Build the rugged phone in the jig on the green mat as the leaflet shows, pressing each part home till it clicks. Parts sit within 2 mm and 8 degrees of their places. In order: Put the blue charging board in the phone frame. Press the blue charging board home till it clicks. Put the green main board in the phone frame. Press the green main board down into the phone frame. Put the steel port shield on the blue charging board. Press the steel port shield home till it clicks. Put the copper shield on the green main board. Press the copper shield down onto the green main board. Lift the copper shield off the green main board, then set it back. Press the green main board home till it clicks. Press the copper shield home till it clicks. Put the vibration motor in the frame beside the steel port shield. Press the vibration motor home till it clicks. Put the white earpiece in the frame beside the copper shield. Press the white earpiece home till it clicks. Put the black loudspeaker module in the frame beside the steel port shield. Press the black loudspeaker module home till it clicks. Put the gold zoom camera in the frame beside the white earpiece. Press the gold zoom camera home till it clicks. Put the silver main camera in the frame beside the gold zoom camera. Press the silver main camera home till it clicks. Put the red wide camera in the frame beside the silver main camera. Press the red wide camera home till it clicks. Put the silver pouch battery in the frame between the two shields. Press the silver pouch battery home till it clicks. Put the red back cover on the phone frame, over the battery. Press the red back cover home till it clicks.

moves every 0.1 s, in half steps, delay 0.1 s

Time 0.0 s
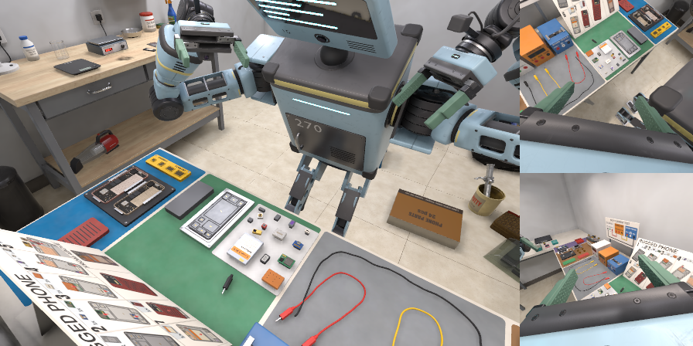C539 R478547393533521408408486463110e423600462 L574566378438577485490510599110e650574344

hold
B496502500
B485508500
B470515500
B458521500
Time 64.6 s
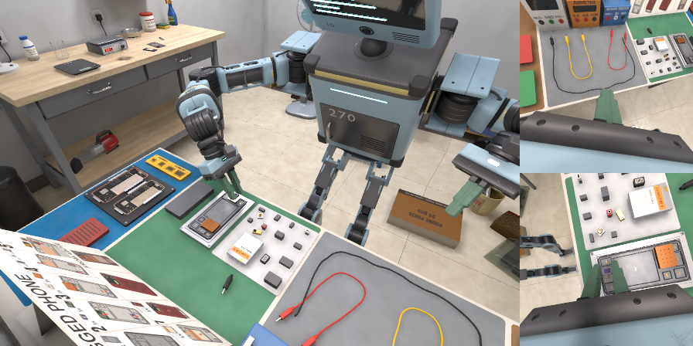C539 R484639394539588473443500418019e452595485 L592602343444577468450500587000e693588370

R519510489
R513514491
R507516495
R502516499
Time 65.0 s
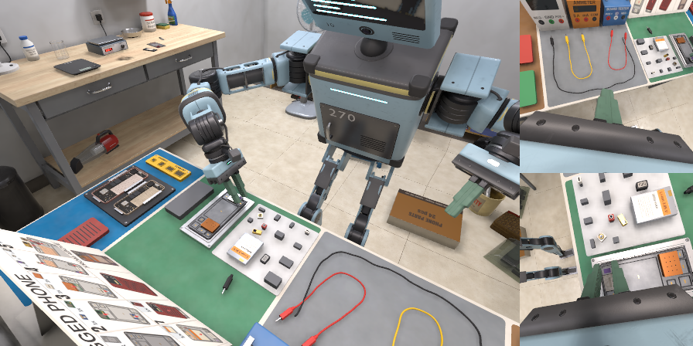C539 R487641392539588473443500418019e453596483 L592602343444577468450500587000e693588370

hold
R500504500500500500510
R500500500500500500505
R500498500
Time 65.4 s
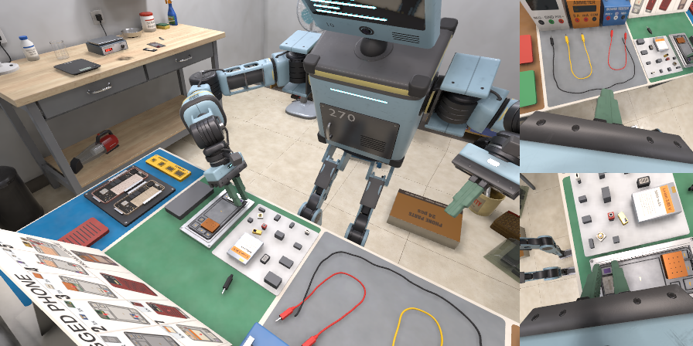C539 R487643392539588473443500418029e453597483 L592602343444577468450500587000e693588370

R500492500
R500488500
R502490499
R503496498
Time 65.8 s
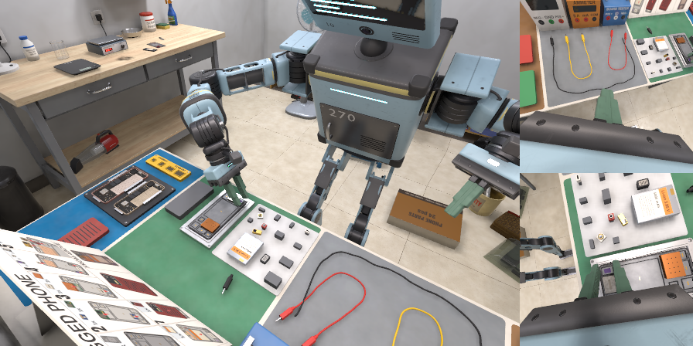C539 R487641392539588473443500418024e453596483 L592602343444577468450500587000e693588370

hold
hold
R500500500500500500476
hold
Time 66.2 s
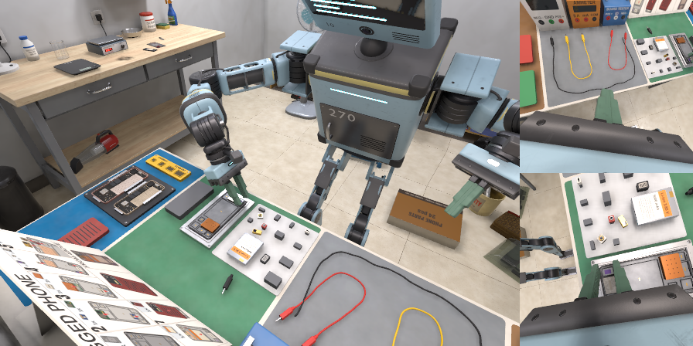C539 R488641392539588473443500418024e453596482 L592602343444577468450500587000e693588370

hold
hold
R500502500
R500508500
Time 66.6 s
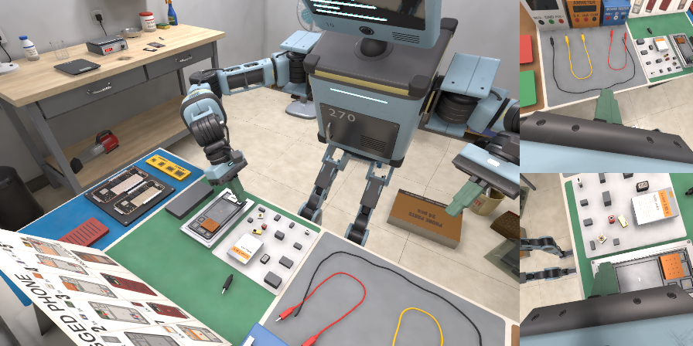C539 R488641392539588473443500418000e453596482 L592602343444577468450500587000e693588370

R498514501
R498518501
R498522501
R498530501
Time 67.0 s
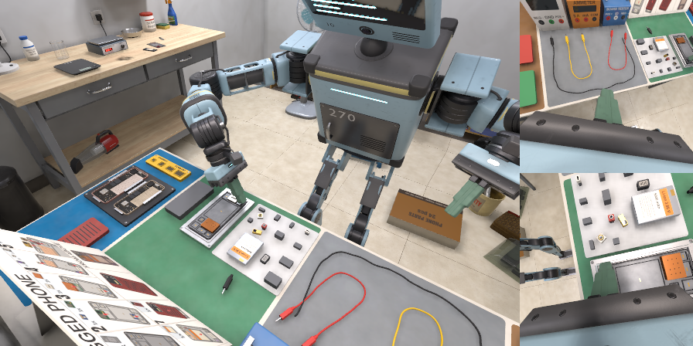C539 R488643392539588472443500418000e453597483 L592602343444576468450500587000e693588370

R498534501
R498536501
R498536501504500502500
hold
